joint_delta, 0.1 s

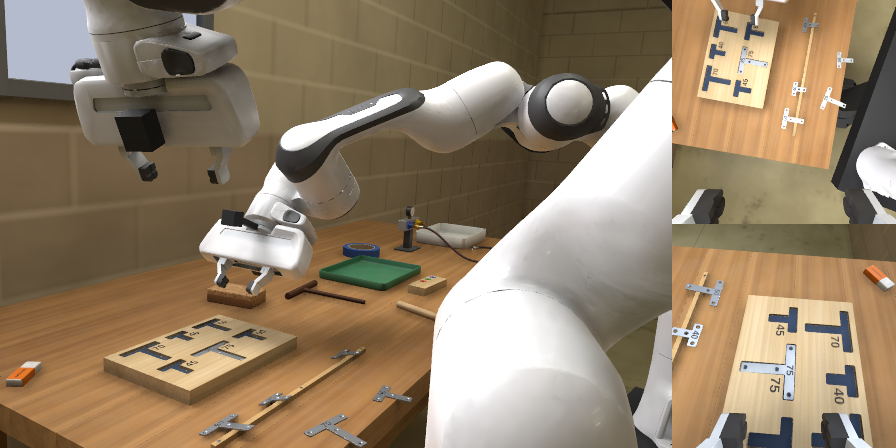R joints 24 40 16 84 43 48 82, 624 157 118, -17 67 -72, 96 27 2, 50. L joints -31 -34 15 136 31 80 87, 448 374 324, 10 -37 -92, -93 -37 5, 80. Camera -88 712 379, 66 -73 -17, -74 -68 5

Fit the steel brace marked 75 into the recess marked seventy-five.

R484499509496513526490500
